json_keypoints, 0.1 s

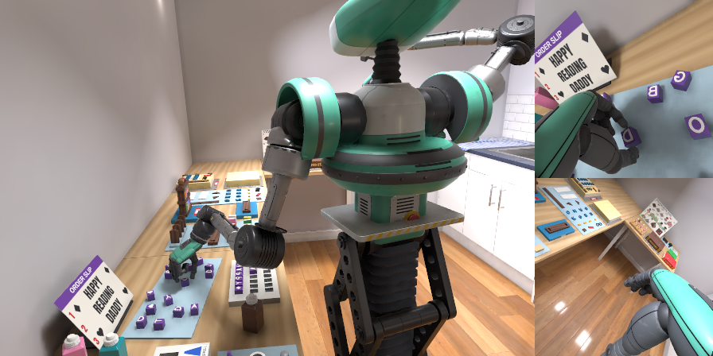R 413 -241 526, 0 0 -100, 100 0 0, 96, tips 15 -12 123, 21 106 124, 4 106 125, -13 107 122, -28 104 102. L 324 498 35, 0 0 -100, 7 -100 0, 18, tips 15 -23 125, 15 -70 125, 6 -43 74, -10 -41 66, -21 -39 60. Base. Camera -696 509 606, 93 -28 -25, -30 -95 -5
{"right": {"points": [413.7, -240.8, 645.9, 355.5, -240.8, 526.0, 471.5, -240.7, 525.8], "thumb": [14.9, -12.0, 123.1], "index": [21.1, 105.6, 124.2], "middle": [3.9, 106.3, 125.3], "ring": [-12.6, 106.7, 121.6], "little": [-28.2, 104.3, 102.2]}, "left": {"points": [324.6, 498.2, 155.4, 325.8, 479.0, 35.4, 323.1, 517.4, 35.4], "thumb": [15.4, -23.3, 124.7], "index": [15.2, -70.4, 125.1], "middle": [6.4, -43.2, 74.0], "ring": [-9.9, -40.6, 65.8], "little": [-20.9, -38.8, 59.7]}, "base": [0.0, 0.0, 0.000]}

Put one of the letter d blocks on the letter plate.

{"right": {"points": [413.4, -241.1, 646.0, 355.2, -241.2, 526.1, 471.2, -241.1, 525.9]}, "left": {"points": [324.4, 498.4, 151.5, 325.5, 484.0, 31.5, 323.4, 513.3, 31.6], "thumb": [15.4, -29.2, 123.7], "index": [15.2, -61.8, 125.1], "middle": [6.4, -43.2, 74.2], "little": [-20.7, -38.7, 59.7]}}
